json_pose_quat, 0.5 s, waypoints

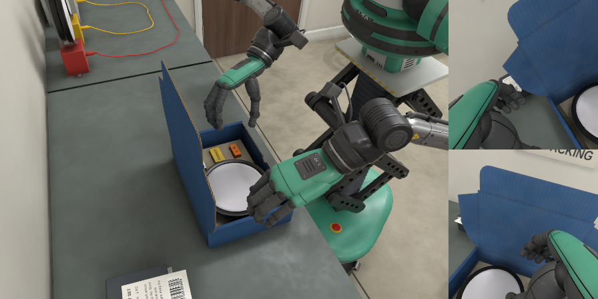R 549 147 192, 19 43 -88, 98 -8 18, 60, tips 15 10 125, 21 83 126, 4 86 126, -12 87 122, -27 90 109. L 565 351 181, 11 -15 -98, -99 6 -12, 69, tips 15 -4 125, 21 -89 126, 4 -88 125, -13 -88 122, -27 -83 109. Base. Camera 797 648 687, -28 -64 -72, -92 40 1
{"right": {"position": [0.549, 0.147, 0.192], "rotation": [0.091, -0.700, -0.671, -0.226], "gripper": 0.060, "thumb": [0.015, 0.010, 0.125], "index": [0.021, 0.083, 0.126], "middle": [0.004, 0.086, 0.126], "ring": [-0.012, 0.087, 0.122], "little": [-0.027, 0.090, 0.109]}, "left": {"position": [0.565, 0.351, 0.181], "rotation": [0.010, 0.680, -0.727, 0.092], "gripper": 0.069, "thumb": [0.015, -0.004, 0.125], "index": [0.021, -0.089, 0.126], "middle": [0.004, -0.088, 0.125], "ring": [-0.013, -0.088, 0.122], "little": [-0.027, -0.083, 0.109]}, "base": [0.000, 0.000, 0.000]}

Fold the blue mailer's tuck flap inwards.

{"right": {"position": [0.563, 0.104, 0.288], "rotation": [0.016, -0.661, -0.687, -0.303], "gripper": 0.050, "thumb": [0.015, 0.015, 0.124], "index": [0.021, 0.078, 0.125], "middle": [0.004, 0.079, 0.125], "ring": [-0.012, 0.081, 0.122], "little": [-0.027, 0.084, 0.109]}, "left": {"position": [0.598, 0.339, 0.288], "rotation": [-0.044, 0.689, -0.703, 0.172], "gripper": 0.053, "thumb": [0.015, -0.012, 0.124], "index": [0.021, -0.079, 0.126], "middle": [0.004, -0.080, 0.125], "ring": [-0.013, -0.080, 0.122], "little": [-0.027, -0.082, 0.109]}}
